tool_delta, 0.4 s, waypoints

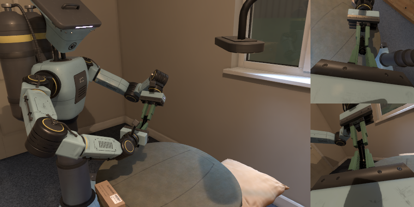R -68 454 1049, 34 -7 94, 94 12 -33, 17. L -54 428 1079, -32 71 -62, -90 -2 44, 21. Camera 610, -1 32 95, 100 3 0

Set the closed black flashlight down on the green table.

R501500500500500500483 L499500500501500611496
